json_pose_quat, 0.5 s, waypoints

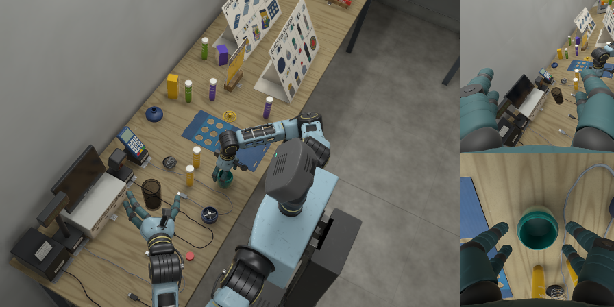R 370 -267 70, 0 0 -100, 6 100 0, 75, tips 19 -46 131, 19 46 131, -19 45 131, -19 -46 131. L 378 190 575, 65 -71 -29, -76 -55 -35, 112, tips 19 66 131, 19 -66 131, -19 -66 131, -19 66 131. Base. Camera -11 645 1737, 20 -51 -84, -88 -48 7
{"right": {"position": [0.370, -0.267, 0.070], "rotation": [0.002, -0.029, -1.000, -0.001], "gripper": 0.075, "thumb": [0.019, -0.046, 0.131], "index": [0.019, 0.046, 0.131], "middle": [-0.019, 0.045, 0.131], "ring": [-0.019, -0.046, 0.131]}, "left": {"position": [0.378, 0.190, 0.575], "rotation": [0.134, 0.661, -0.456, 0.580], "gripper": 0.112, "thumb": [0.019, 0.066, 0.131], "index": [0.019, -0.066, 0.131], "middle": [-0.019, -0.066, 0.131], "ring": [-0.019, 0.066, 0.131]}, "base": [0.000, 0.000, 0.000]}

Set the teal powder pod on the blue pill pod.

{"right": {"position": [0.369, -0.268, 0.040], "rotation": [0.001, -0.029, -1.000, -0.001], "gripper": 0.076, "middle": [-0.019, 0.046, 0.131], "ring": [-0.019, -0.046, 0.132]}}
